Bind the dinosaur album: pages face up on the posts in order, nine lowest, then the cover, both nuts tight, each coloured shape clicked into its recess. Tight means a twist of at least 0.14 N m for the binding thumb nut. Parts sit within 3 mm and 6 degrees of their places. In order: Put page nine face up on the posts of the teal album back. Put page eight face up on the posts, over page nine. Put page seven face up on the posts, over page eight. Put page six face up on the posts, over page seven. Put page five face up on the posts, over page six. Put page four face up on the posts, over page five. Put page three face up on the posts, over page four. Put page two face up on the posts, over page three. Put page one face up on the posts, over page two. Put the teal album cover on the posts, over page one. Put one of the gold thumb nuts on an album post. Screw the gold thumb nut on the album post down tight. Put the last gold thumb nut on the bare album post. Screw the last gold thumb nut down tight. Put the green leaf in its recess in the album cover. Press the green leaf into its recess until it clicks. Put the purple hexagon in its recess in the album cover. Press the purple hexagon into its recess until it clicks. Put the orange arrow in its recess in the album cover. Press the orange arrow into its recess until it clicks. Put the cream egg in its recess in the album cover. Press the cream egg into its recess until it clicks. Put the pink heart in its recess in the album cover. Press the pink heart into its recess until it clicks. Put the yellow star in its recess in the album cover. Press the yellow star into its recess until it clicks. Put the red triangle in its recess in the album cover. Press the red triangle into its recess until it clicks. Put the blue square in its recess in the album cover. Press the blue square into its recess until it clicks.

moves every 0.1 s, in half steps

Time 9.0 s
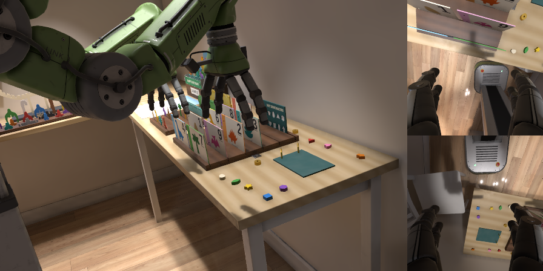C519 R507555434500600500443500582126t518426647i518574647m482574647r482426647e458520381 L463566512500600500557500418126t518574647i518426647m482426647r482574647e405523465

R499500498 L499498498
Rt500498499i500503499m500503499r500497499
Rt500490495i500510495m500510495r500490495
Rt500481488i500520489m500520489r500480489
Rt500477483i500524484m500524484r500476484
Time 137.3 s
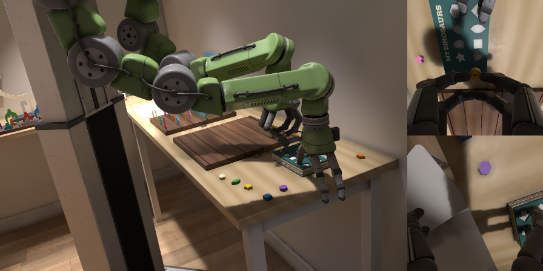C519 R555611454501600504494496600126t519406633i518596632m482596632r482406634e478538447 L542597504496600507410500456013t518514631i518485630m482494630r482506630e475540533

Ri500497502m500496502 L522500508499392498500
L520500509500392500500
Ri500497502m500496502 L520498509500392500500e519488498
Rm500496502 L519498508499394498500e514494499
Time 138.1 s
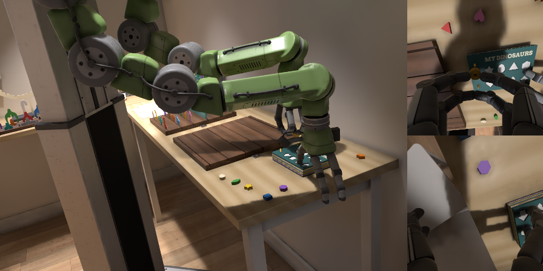C519 R555611454501600505494495600126t519406633i518595633m482595633r482406634e478538446 L550600507492600498524500403013t518514631i518485630m482494630r482506630e481536532

Rm500496502
hold
L498500501500500500500
hold
Lt500490493i500513493
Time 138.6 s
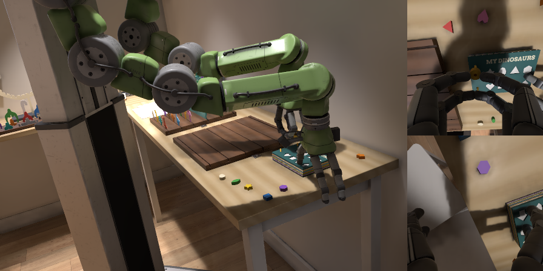C519 R555611454501600506494495600126t519406633i518594633m482594633r482406634e478538446 L550601507493600498527500404013t518514631i518485630m482494630r482506630e482536532

hold
hold
L500508500
L500518500
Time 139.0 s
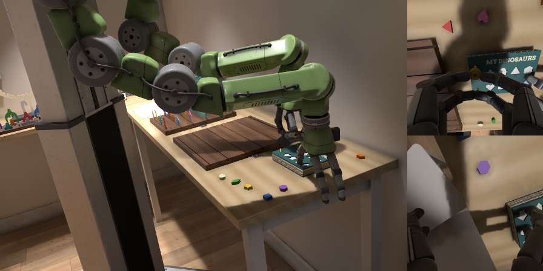C519 R555611454501600506494495600126t519406633i518594633m482594633r482406634e478538446 L550602507493600498527500404013t518514631i518485631m482494630r482506630e482536532

L500522500
Rm500497502 L498518501
Ri500498502 L500512500
hold
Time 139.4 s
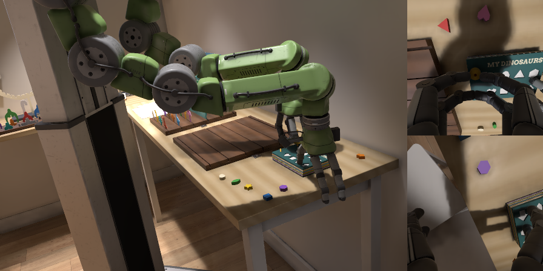C519 R555611454501600505494495600126t519406633i518595633m482595633r482406634e478538446 L550605507492600498527500404013t518514631i518485631m482494630r482506630e482537532

L498502501
hold
Ri500496503 L498502501
L499502498
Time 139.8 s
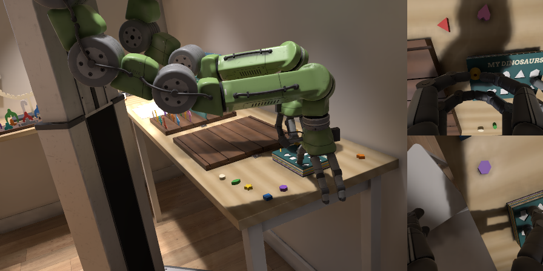C519 R555611454501600505494495600126t519406633i518596633m482595633r482406634e478538446 L550606507493600498527500404013t518514631i518485631m482494630r482506630e481538532

Ri500495503m500495503 L500504500
L500506500
Ri500495503
Ri500495503m500495503
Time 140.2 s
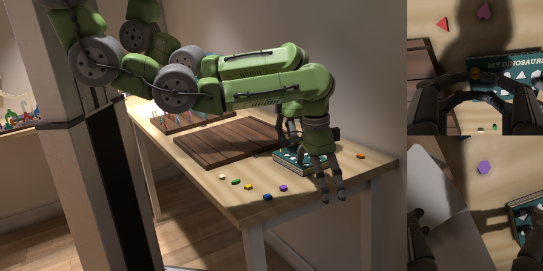C519 R555611454501600505494495600126t519406633i518595633m482595633r482406634e478538446 L550607507493600498527500404012t518514631i518485630m482494630r482506630e482538532

hold
Rm500495503
Lt500493496i500511495m500510494r500490494
Ri500495503 L500502500t500497498i500504498m500504498r500496498
Rm500495503 L500502503500508500500t500501500i500500501m500501500r500499500
L498500507500542500500t500501500i500500499m500501500r500499500
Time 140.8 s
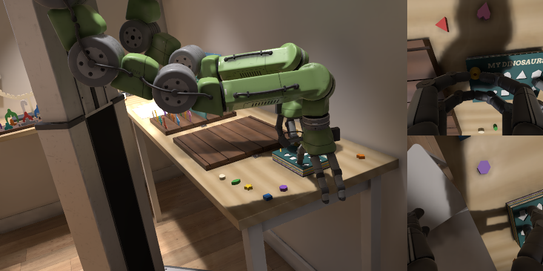C519 R555611454501600505494495600126t519406633i518594633m482595633r482406634e478538446 L550607507493600498525500403013t518514631i518485631m482494631r482506631e482538532

L499500511500578500500t500500499i500500499m500501500r500499500
L501500514500602500500t500499500i500500499m500501499r500499499
L505500516500612500500i500501500
Re499502508 L505502516500618500500e498522501
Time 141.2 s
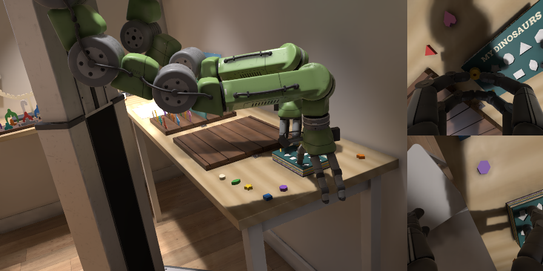C519 R555611454500600505494495600126t519406633i518594633m482594633r482406634e478538446 L550607510493600504457500410014t518514631i518484630m482493631r482507631e481540532

L510500515500618500500
Rm500494503 L514500512500618500500t500499500
L516500508500620500500t500498500
L517500505500620500500i500502499
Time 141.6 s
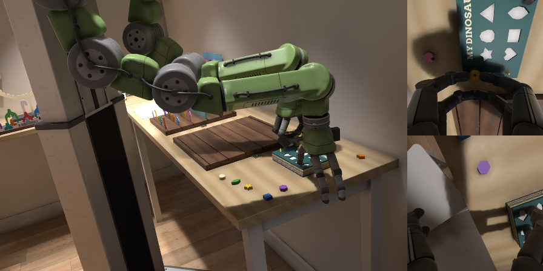C519 R555611454501600505494495600126t519406633i518594633m482594634r482406634e478538447 L553607513498600507403500475013t518513631i518484631m482493631r482507631e481544532

Rm500495503 L517500502500618500500
L516500498500618500500
L515500493500620500500t500498499
L514502489500620500500
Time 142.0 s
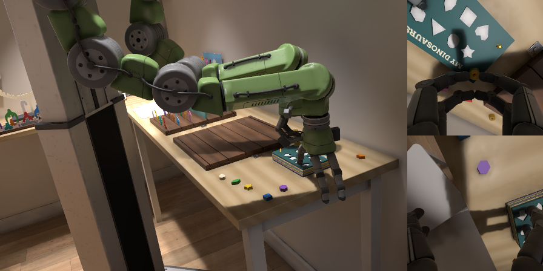C519 R555611454501600505494495600126t519406633i518594633m482594634r482406634e478538447 L557607512504600506419500559013t518513631i518484631m482493631r482507631e481546532

L510502487499620498500i500503499
L508500484499618498500
L503500482502618499500
Ri500496503m500496503 L501502482502620499500i500504498
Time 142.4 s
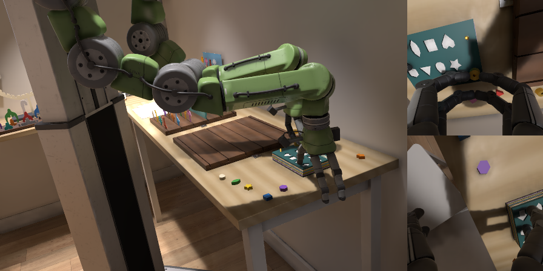C519 R555611454501600505494495600126t519406633i518594633m482594634r482406634e478538447 L559607509508600500493501600013t518513631i518484631m482493631r482507631e481548532

L496502483500620500500t500497498
L492502483500618500500
L489500486500618500500i500504498
Rm500494504 L486500488500620500500
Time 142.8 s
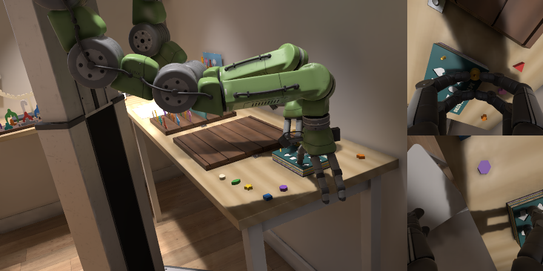C519 R555611454500600505494495600126t519406633i518595633m482595633r482406634e478538446 L558607505505600494573500568013t518514631i518485631m482493631r482507631e481550532

L484500490500618500500t500496498i500504498
Ri500494504 L482500494500618500500
L480500498498618501500
Rm500493504 L481502502500618500500t500495498
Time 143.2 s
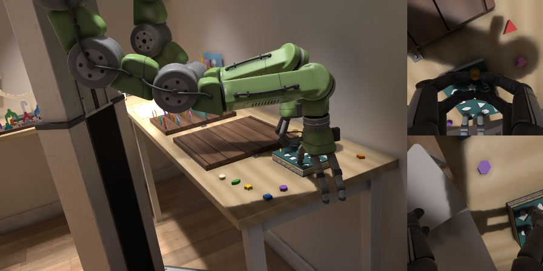C519 R555611454500600505494495600126t519406633i518595633m482595633r482406634e478538446 L554607504499600492599500487013t518514631i518485631m482493631r482507631e482551532

L483502504500610500500i500504498
L488500504500570500500
Ri500494504 Lt500495497
Lt500495497i500505497
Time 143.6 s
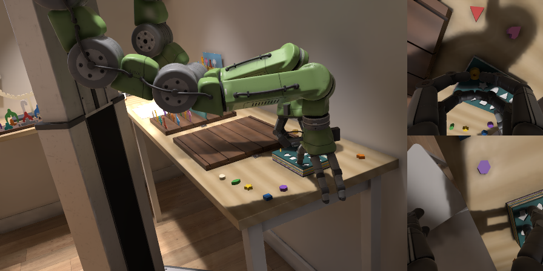C519 R555611454501600505494495600126t519406633i518595633m482594633r482406634e478538447 L552607505495600494579500438013t518513631i518484631m482493631r482507631e482552532

Ri500494504
Lt500498497i500502498m500498500r500502500
Lt500503498i500496498m500490500r500510500
L498500501500496500500t500504498i500495498m500489500r500511500
L500500500500494500500i500494500r500510500
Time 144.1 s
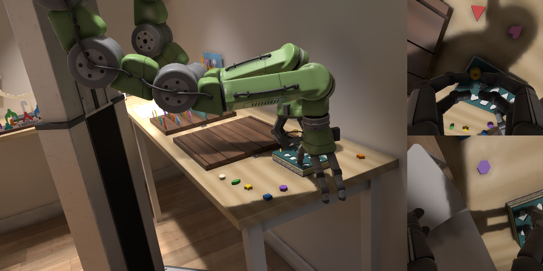C519 R555611454501600505494495600126t519406633i518595633m482594633r482406634e478538447 L551607505495600494579500439017t518515629i518483629m482486631r482513631e482552532

Rm500493504 L502500499500488500500t500503500
Ri500493504e499502508 L506500498500460500500t500502501i500500502e500508500
L509498495500426500500i500502501
L515496496500400500500
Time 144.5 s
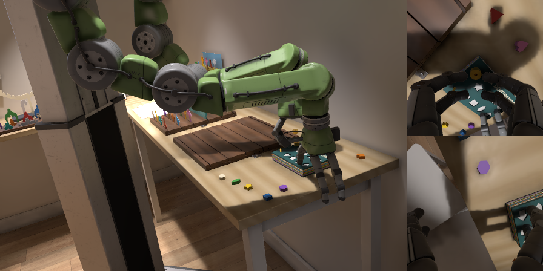C519 R555611454501600505494495600126t519406633i518594634m482594634r482406634e478538447 L553607504497600493594500465023t518519630i518480630m482482631r482519631e482552532

Ri500494504m500494504 L516498498500388500500
L517500502499382498500
L517500505499382498500
R493518498i500494504 L515500509500382500500
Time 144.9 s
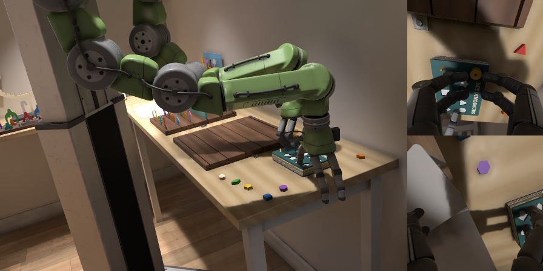C519 R555611454500600505494495600126t519406633i518594633m482594633r482406634e478538447 L557607505505600493582500557021t518519630i518481630m482482631r482519631e481551532

L512500511498382501500
L511498514500382500500
L507500518500382500500
L502500516500382500500
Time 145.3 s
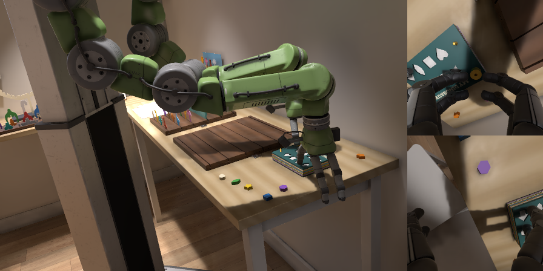C519 R555611454500600505494495600126t519406633i518595633m482595633r482406634e478538446 L559607507508600498520500598021t518519630i518481630m482482631r482519631e481549532

L498500517500382500500
L495500517500380500500
L492500516500380500500
L487500513498382501500
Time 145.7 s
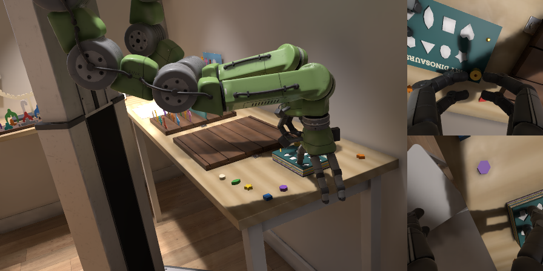C519 R555611454500600505495495600126t519406633i518595633m482595633r482406634e478538446 L557607511506600505429500570021t518519630i518481630m482482631r482519631e481546532

Rm500493505 L486500511500382500500
L483500508500382500500
L483500504500382500500
Rm500492505 L482500499500382500500
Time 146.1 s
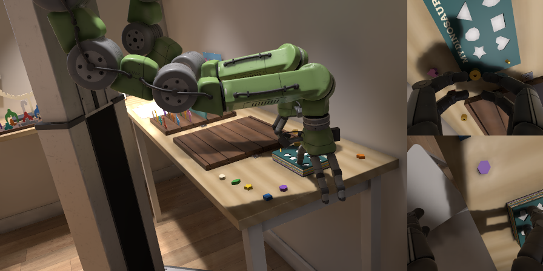C519 R555611454500600505495495600126t519406633i518595633m482595633r482406634e478538446 L554607513500600508400500490021t518519630i518481630m482482631r482519631e481543532

Ri500493505 L482500497498380501500
L484500492498380501500
L486500488500382500500
Ri500492505m500491505 L489500486500382500500
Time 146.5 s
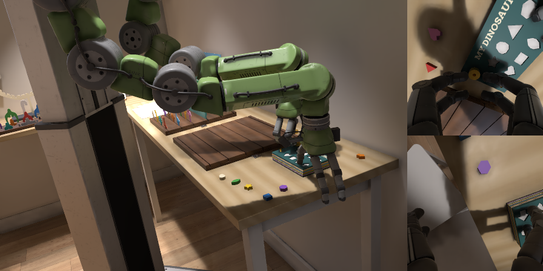C519 R555611454500600505494495600126t519406633i518595633m482595633r482406634e478538446 L550607511494600504444500417021t518519630i518481630m482482631r482519631e481539532

L493502485500380500500
L498504484500382500500
Ri500492505 L499504483498390501500
Rm500492505 L500502490498430501500
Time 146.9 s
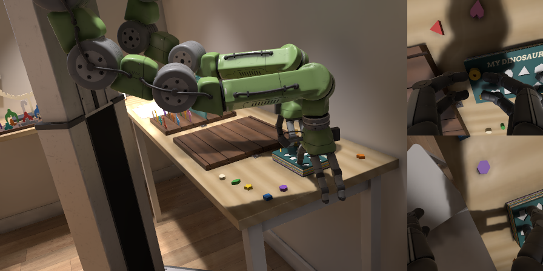C519 R555611454501600505494495600126t519406633i518594633m482594634r482406634e478538446 L550608507492600498522499403021t518519630i518481630m482482631r482519631e482535532

L500500497500474500500
hold
hold
L498498501500504500500t500497501i500502501m500503500r500497500
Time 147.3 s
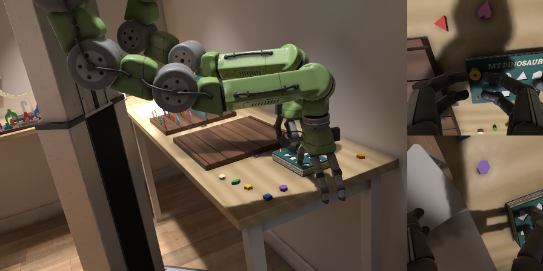C519 R555611454501600506494495600126t519406633i518594633m482594633r482406634e478538446 L550608507493600497527500404021t518519630i518481630m482482631r482519631e482534532

Lt500495501i500505501m500505500r500495500
L498498501500504500500t500495500i500505500m500505500r500495500
L500500503500510500500t500496500i500506500m500505500r500495500
L501500507500540500500t500500499i500503499m500502499r500498499
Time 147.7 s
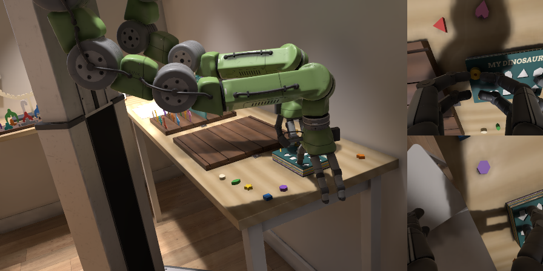C519 R555611454500600506494495600126t519406633i518594633m482594633r482406634e478538446 L550607508492600498519500402014t518515631i518485631m482487631r482513631e482534532

L500500513500574500500t500498498i500505497m500504497r500496497
Ri500493505 L501502514501600502500
L504502515500612500500t500496498i500506497m500504498r500496498
L507502515500616500500i500507497m500504499r500496499
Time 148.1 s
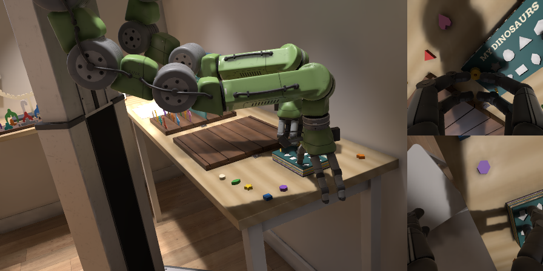C519 R555611454501600505494495600126t519406633i518595633m482594633r482406634e478538446 L550607511493600504448500415013t518515630i518485631m482491628r482510628e482536532

Rm500492505 L511500514500620500500t500495498i500509496m500504499r500496499
L513500510500620500500
Re499502508 L515502506500618500500t500494497i500511495m500504498r500496498e497524500
L517502502500620500500i500512494m500504498r500496498
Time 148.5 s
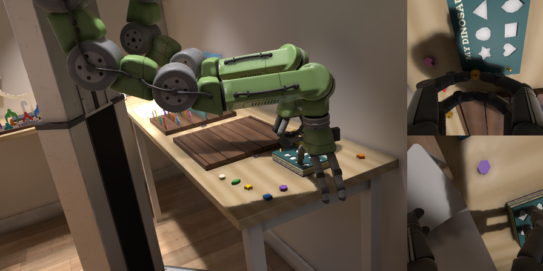C519 R555611454501600505494495600126t519406633i518595633m482594633r482406634e478538446 L554607513499600508401500486013t518514630i518485631m482494627r482507627e481540532

Ri500492505 L517502499500618500500t500493497i500513494m500505498r500495498
L516502495500620500500
L515502490502618499500t500492495i500515492m500505497r500494497
L513502487502620499500
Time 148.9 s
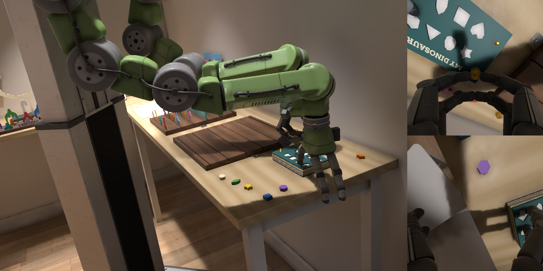C519 R555611454501600505494495600126t519406633i518594633m482594633r482406634e478538446 L558607512505600506426500567013t518514631i518485631m482494628r482506628e481544532

L509502485500618500500
L505502483500618500500t500492496i500514493m500505497r500495497
L501502482500618500500r500496497
L498502481500620500500t500493496i500513493m500504498
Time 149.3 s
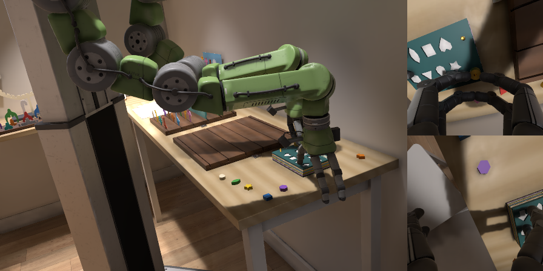C519 R555611454501600505494495600126t519406633i518594633m482594633r482406634e478538446 L559607508508600500505500600013t518514631i518486631m482494628r482506628e481546532

L493502482500620500500r500496498
L489502483500618500500r500497498
L486502486498618501500i500512493m500503498
L484502490498618501500t500493496i500511494
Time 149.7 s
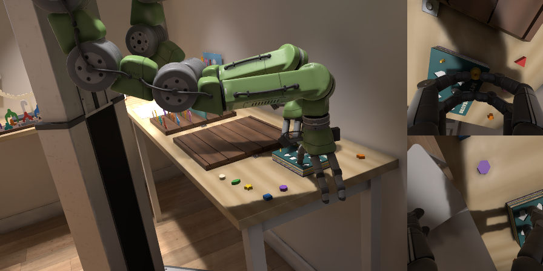C519 R555611454501600505494495600126t519406633i518594633m482594633r482406634e478538446 L557607505505600494580500560013t518515631i518486631m482494628r482507628e481548532

L482502494500620500500
L480502498500620500500
Ri500492506 L480502501500618500500
L481502505500618500500i500512493m500504498r500496498
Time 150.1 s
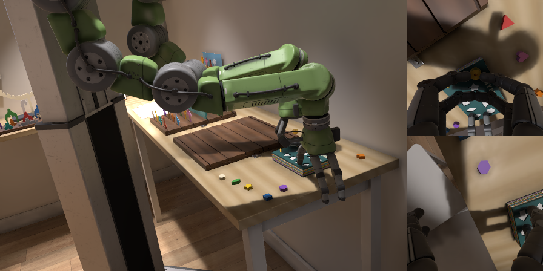C519 R555611454501600505494495600126t519406633i518595633m482594633r482406634e478538447 L553607504499600492597500477013t518515631i518486631m482494628r482507627e481549532

Rm500491506 L482502507500612500500
L489502506500570500500
L497502502498526501500
Ri500491506
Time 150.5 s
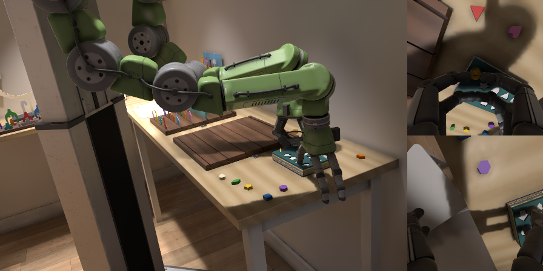C519 R555611454501600505494495600126t519406633i518595633m482595633r482406634e478538446 L551607505495600493578500438013t518515631i518486631m482494628r482507627e481550532

hold
Lt500494497i500509495m500503498r500497498
Ri500490505 L500502500501496502500t500498499i500503498m500501499r500499499
L500502500500494500500t500501500i500499500m500499500r500501500
L500502500500494500500t500502500
